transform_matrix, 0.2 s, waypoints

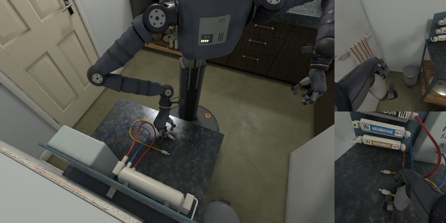R 352 -232 31, 33 29 -90, 66 -75 0, 20, tips 16 22 106, 17 71 108, 6 44 74, -10 40 66, -21 39 59. L 381 328 229, 8 -41 -91, -100 0 -9, 20, tips 17 -23 106, 17 -71 108, 6 -44 74, -10 -40 66, -22 -39 59. Base. Camera 763 -276 855, -56 6 -83, 15 99 -4
right matrix: 0.675 0.661 0.329 0.352 0.595 -0.750 0.287 -0.232 0.436 0.002 -0.900 0.031; gripper: 0.020; thumb: 0.016 0.022 0.106; index: 0.017 0.071 0.108; middle: 0.006 0.044 0.074; ring: -0.010 0.040 0.066; little: -0.021 0.039 0.059
left matrix: -0.038 -0.996 0.077 0.381 -0.913 0.004 -0.407 0.328 0.406 -0.086 -0.910 0.229; gripper: 0.020; thumb: 0.017 -0.023 0.106; index: 0.017 -0.071 0.108; middle: 0.006 -0.044 0.074; ring: -0.010 -0.040 0.066; little: -0.022 -0.039 0.059
base: 0.000 0.000 0.000

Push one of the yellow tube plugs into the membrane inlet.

right matrix: 0.679 0.661 0.320 0.352 0.598 -0.751 0.281 -0.232 0.425 0.000 -0.905 0.014; thumb: 0.017 0.022 0.107; index: 0.016 0.071 0.108; middle: 0.007 0.044 0.074
left matrix: -0.038 -0.996 0.077 0.381 -0.913 0.003 -0.407 0.328 0.406 -0.086 -0.910 0.228; middle: 0.006 -0.043 0.074; little: -0.021 -0.039 0.059
